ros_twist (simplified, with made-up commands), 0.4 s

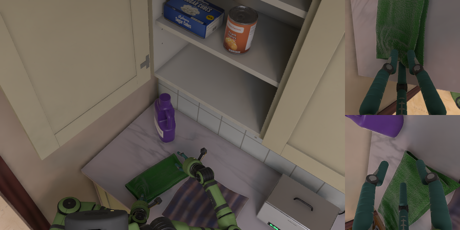R 457 -462 83, 81 13 -58, -15 -90 -41, 55. L 347 -218 43, 70 -30 -64, -64 -66 -39, 20. Camera -307 -61 1534, 56 -25 -79, -39 -92 2

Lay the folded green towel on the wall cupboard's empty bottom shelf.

right_twist: {linear: {x: 0.000, y: 0.000, z: 0.000}, angular: {x: 0.00, y: 0.00, z: 0.00}}
right_gripper: {position: 0.055}
left_twist: {linear: {x: 0.008, y: -0.001, z: 0.064}, angular: {x: 0.00, y: 0.00, z: -0.16}}
left_gripper: {position: 0.049}
